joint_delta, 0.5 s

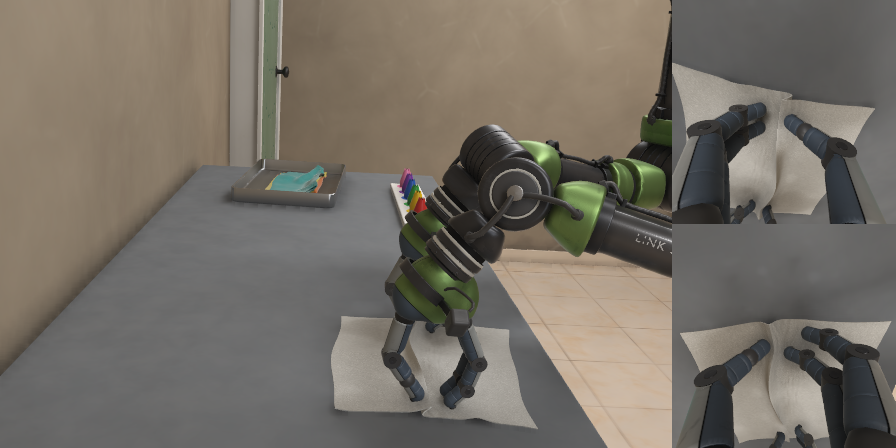R joints -28 -10 113 -21 -68 -148, 428 -74 18, 0 0 -100, -100 4 0, 23, tips 0 -24 146, 12 27 147, -12 6 147. L joints -19 -10 112 -17 -65 -155, 452 120 18, 1 0 -100, 100 7 1, 19, tips 0 9 145, 12 -27 146, -12 -28 147. Torso joints 675. Base. Camera 559 787 397, 0 -96 -28, -100 -2 5

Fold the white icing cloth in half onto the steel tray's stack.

R500500496501503501477t500528487i500478492m500478489 L499499497497506503483t500486495i500509499m500510498
